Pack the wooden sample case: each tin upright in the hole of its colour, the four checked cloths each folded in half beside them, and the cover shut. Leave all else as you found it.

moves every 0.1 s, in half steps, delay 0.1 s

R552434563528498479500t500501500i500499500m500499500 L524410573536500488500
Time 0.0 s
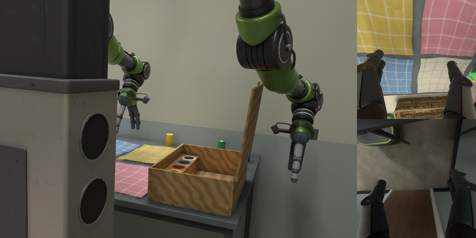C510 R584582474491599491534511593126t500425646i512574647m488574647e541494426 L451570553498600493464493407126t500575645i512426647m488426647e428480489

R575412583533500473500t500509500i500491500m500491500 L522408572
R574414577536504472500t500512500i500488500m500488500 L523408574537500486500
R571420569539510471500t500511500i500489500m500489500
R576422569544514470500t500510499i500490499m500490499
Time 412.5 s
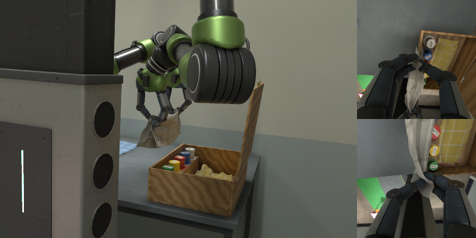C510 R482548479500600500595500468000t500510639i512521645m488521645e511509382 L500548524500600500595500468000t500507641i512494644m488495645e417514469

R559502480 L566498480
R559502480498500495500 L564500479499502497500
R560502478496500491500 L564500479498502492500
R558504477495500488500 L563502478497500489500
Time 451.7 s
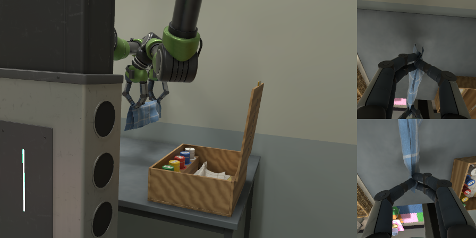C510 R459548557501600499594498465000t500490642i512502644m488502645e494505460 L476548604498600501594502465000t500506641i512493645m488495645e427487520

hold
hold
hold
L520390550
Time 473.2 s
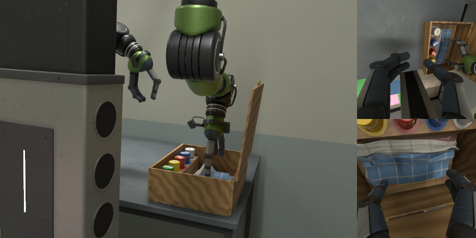C510 R528579489506598516532483593120t500431645i512568647m488568647e503501408 L472535524524597492588475460028t500523645i512478647m488478647e401502453

hold
R499512497497500501500
R499520497495500502500
R500532496491500504500
R500542496486500504500
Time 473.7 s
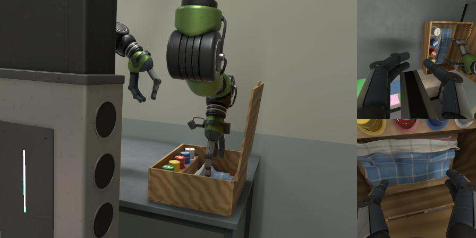C510 R529581489505599515532485593120t500431645i512568647m488568647e504502411 L472536524524597492588475460028t500523645i512478647m488478647e401502453

R502548497484500505500
R502550497483500506500
R504542497485500506500
R502534497486500504500
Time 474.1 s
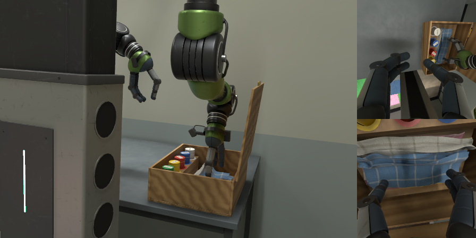C510 R529588489502600506533494594120t500431645i512568647m488568647e506502419 L472536524524597492588475460028t500523645i512478647m488478647e401502453

R500522496
hold
hold
hold
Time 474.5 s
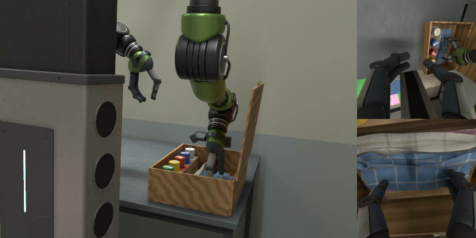C510 R529592489501600501533499595120t500431645i512568647m488568647e507502422 L472536524524597492588475460028t500523645i512478647m488478647e401502453

hold
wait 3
R499500497
hold
hold
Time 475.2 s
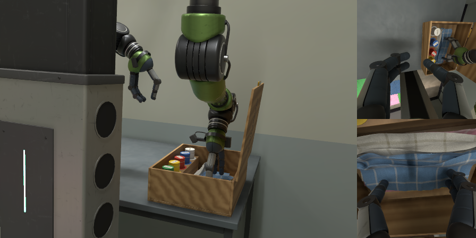C510 R529592489501600501533499595120t500431645i512568647m488568647e507502422 L472536524524597492588474461028t500523645i512478647m488478647e401502453

hold
R497504496
R497506496499500502500
R497510496
R497512496
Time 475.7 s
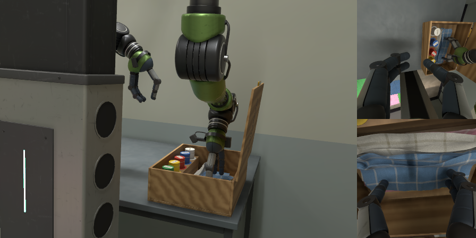C510 R529592489500600500533500595120t500431645i512568647m488568647e508502422 L472536524524597492588475460028t500523645i512478647m488478647e401502453

R497512496
R497510496
R499508497
hold
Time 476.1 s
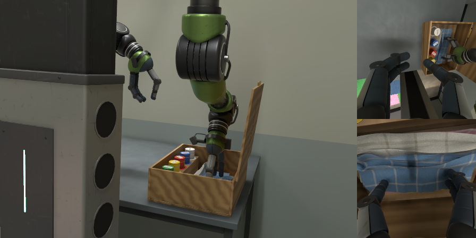C510 R529594489500600500533500595120t500431645i512568647m488568647e508502423 L472536524524597492588475460028t500523645i512478647m488478647e401502453

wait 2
R498504495
hold
R501504494
R504504493
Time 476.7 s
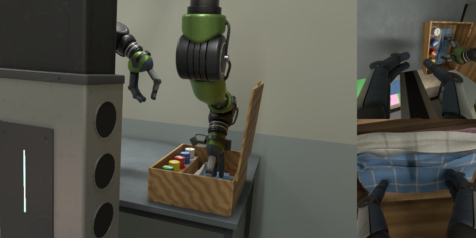C510 R529594489500600500533500595120t500431645i512568647m488568647e508502423 L472536524524597492588474460028t500523645i512478647m488478647e401502453

R507504492
R507504492
R507504495
R507502495
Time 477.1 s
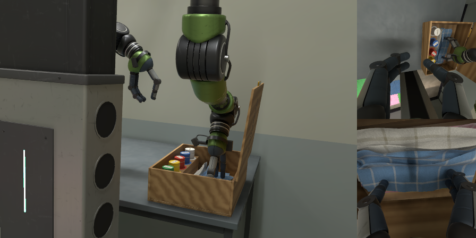C510 R531594488500600500533500595120t500431645i512568647m488568647e508502423 L472536524524597492588475460028t500523645i512478647m488478647e401502453

R506502494
R503502495
hold
R500502496
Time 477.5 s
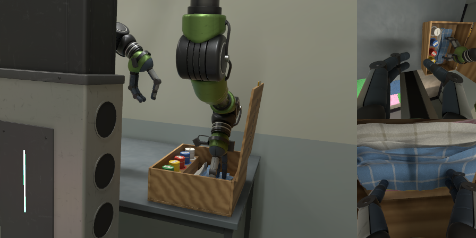C510 R532594488500600500533500595120t500431645i512568647m488568647e508502423 L472536524524597492588474460028t500523645i512478647m488478647e401502453

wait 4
R499504497
R499506497
R499506497
R499506497503500499500
